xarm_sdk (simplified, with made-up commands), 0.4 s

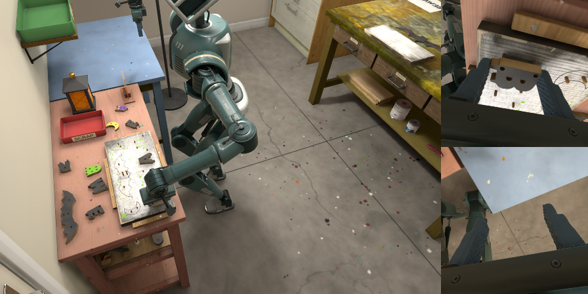R 285 -389 228, 0 0 -100, -1 -100 0, 70. L 278 535 53, 7 -31 -95, 98 20 1, 60. Base. Camera 190 1178 1027, -14 -65 -74, -98 20 1
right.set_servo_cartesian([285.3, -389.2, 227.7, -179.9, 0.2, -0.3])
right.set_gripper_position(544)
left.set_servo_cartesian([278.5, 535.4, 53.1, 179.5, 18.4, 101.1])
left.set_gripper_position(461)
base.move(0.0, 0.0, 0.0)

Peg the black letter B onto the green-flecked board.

left.set_servo_cartesian([278.5, 534.6, 40.9, 179.5, 18.4, 101.1])
left.set_gripper_position(384)
base.move(0.0, -0.1, 0.0)
